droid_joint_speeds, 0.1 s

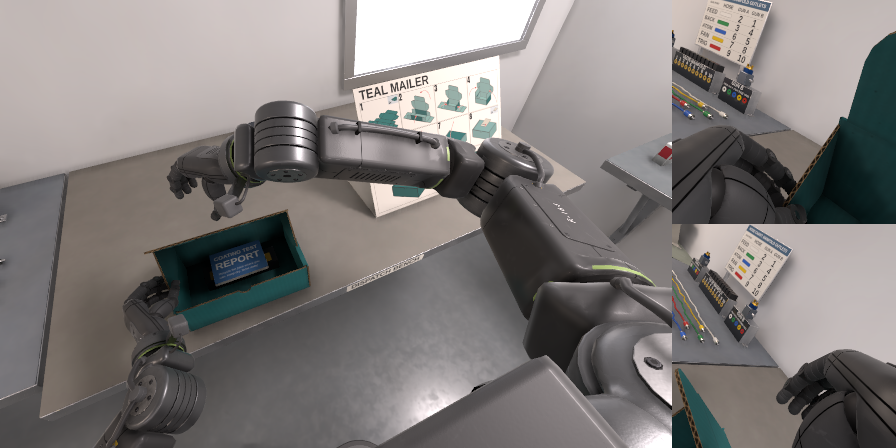R joints 72 36 -67 120 48 -61 48, 501 21 256, 19 31 -93, 75 56 34, 48, tips 12 9 104, 18 70 105, 3 69 105, -10 70 102, -23 72 92. L joints 4 31 -45 127 -44 -68 137, 484 116 114, 81 -46 -37, -54 -83 -15, 4, tips 14 -32 103, 18 -51 105, 3 -47 105, -10 -43 101, -23 -46 92. Torso joints 763. Base. Camera 124 -32 580, 60 -27 -76, -41 -91 0

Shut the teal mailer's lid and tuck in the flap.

[0.00, 0.00, 0.00, 0.00, 0.00, 0.00, 0.00, 0.41, 0.000, 0.000, 0.000, 0.000, 0.000, 0.000, 0.000, 0.000, 0.000, 0.000, 0.000, 0.000, 0.000, 0.000, 0.000, 0.00, 0.01, 0.02, 0.02, 0.03, 0.00, -0.01, 0.94, 0.000, 0.000, 0.000, 0.000, 0.000, 0.000, 0.000, 0.000, 0.000, 0.000, 0.000, 0.000, 0.000, 0.000, 0.000, 0.000, 0.000, 0.000, 0.00]
